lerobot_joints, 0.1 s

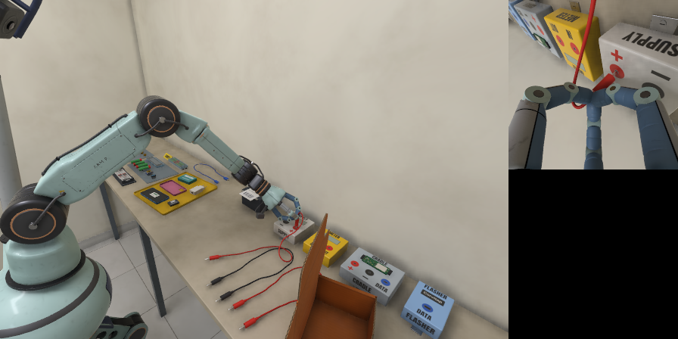R joints 13 43 86 -89 35 4, 629 -301 88, 40 -70 -59, 61 69 -40, 0, tips 0 -9 134, 5 3 131, -8 6 134. Torso joints 243. Base. Camera 17 -736 629, 61 67 -43, 74 -67 1
{"j1.pos": 12.7, "j2.pos": 42.5, "j3.pos": 86.3, "j4.pos": -88.7, "j5.pos": 35.1, "j6.pos": 3.7, "grip.pos": 0, "thumb_x.pos": 0.0, "thumb_y.pos": -8.6, "thumb_z.pos": 133.8, "index_x.pos": 4.6, "index_y.pos": 3.2, "index_z.pos": 131.2, "middle_x.pos": -8.0, "middle_y.pos": 5.8, "middle_z.pos": 134.1, "t1.pos": 242.7, "forward.pos": 0.0, "left.pos": 0.0, "turn_left.pos": 0.0}

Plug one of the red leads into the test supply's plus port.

{"j1.pos": 12.8, "j2.pos": 43.1, "j3.pos": 86.4, "j4.pos": -89.6, "j5.pos": 35.0, "j6.pos": 4.7, "grip.pos": 0, "thumb_x.pos": 0.0, "thumb_y.pos": 0.0, "thumb_z.pos": 127.8, "index_x.pos": -1.9, "index_y.pos": -1.3, "index_z.pos": 126.2, "middle_x.pos": 3.0, "middle_y.pos": -2.1, "middle_z.pos": 125.1, "t1.pos": 242.6, "forward.pos": -0.1, "left.pos": 0.1, "turn_left.pos": 0.0}
